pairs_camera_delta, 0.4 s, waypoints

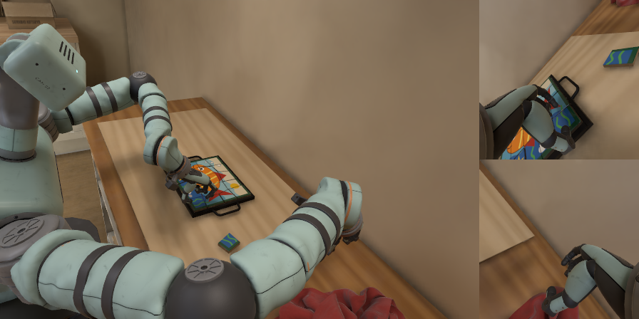R 215 187 678, -10 83 55, 81 -25 53, 29, tips 13 11 91, 13 68 91, 5 37 62. L -113 117 884, -9 85 52, -88 18 -44, 25, tips 12 -13 91, 14 -64 91, 6 -38 53. Base. Camera 627, 10 -84 -54

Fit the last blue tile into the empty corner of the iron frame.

R: position x=+0 y=+1 z=+0 grip=+1 thumb thumb_x=+0 thumb_y=+0 thumb_z=+0 index index_x=+0 index_y=+0 index_z=+0 middle middle_x=+0 middle_y=+0 middle_z=+0 | L: position x=+44 y=+28 z=-55 rotation rx=+1.8 ry=-7.4 rz=-3.9 grip=+6 thumb thumb_x=+0 thumb_y=+4 thumb_z=+0 index index_x=-1 index_y=-5 index_z=+0 middle middle_x=+0 middle_y=+0 middle_z=+7 | base forward=+0 left=+0 turn_left=+0.0
